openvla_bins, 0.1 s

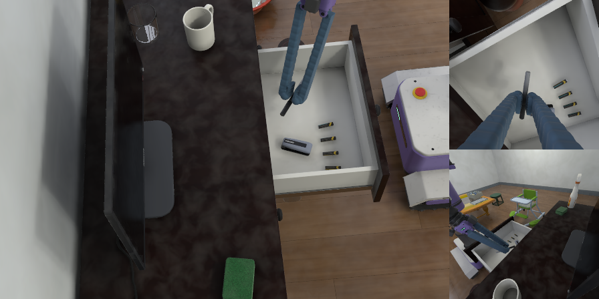R 188 -156 1719, -15 77 62, 86 41 -30, 8. Camera 2018, -7 -47 -88

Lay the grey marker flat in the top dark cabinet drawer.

129 134 141 128 130 131 9
